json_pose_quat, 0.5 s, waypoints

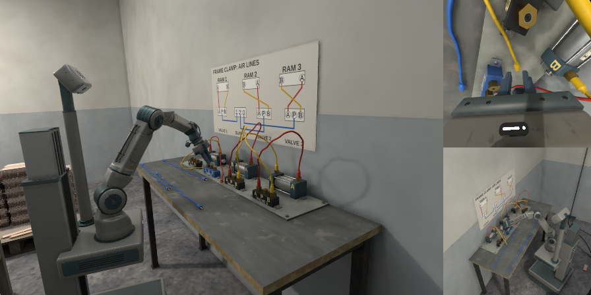R 574 311 64, 44 -14 -89, 68 70 22, 23. Base. Camera 227 -1091 429, 29 94 -20, 95 -30 -4
{"arm": {"position": [0.574, 0.311, 0.064], "rotation": [0.235, 0.388, 0.891, 0.021], "gripper": 0.023}, "base": [0.000, 0.000, 0.000]}

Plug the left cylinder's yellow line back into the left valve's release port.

{"arm": {"position": [0.593, 0.305, 0.025], "rotation": [0.238, 0.376, 0.895, 0.022]}}
